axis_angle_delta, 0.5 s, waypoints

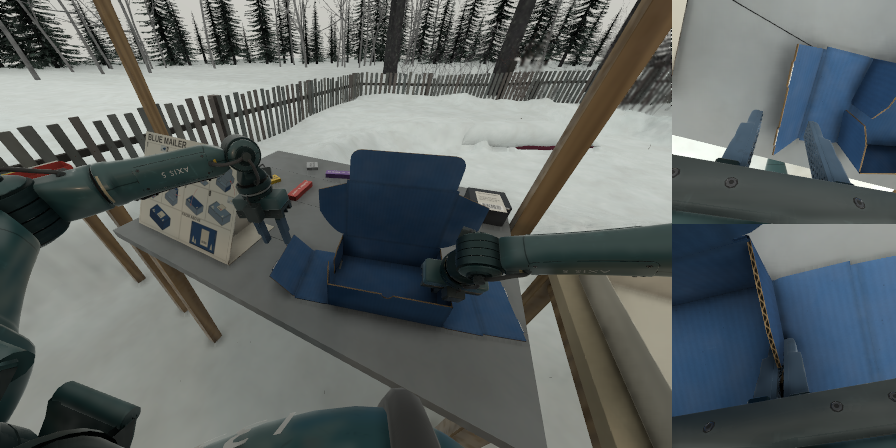R 490 -130 18, 40 1 -92, 3 -100 0, 3. L 473 262 106, 1 -18 -98, 1 -98 18, 45. Base. Head 14 37. Camera 111 22 461, 77 20 -61, 25 -97 0

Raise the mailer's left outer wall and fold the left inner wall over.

right position: 0.1 -0.1 -1.1; rotation: -0.97 0.15 0.19 0.2; gripper: 0.0
left position: 0.4 -3.2 -4.2; rotation: -1.00 0.01 0.00 7.6; gripper: 2.6
base: 0.1 0.0 0.0
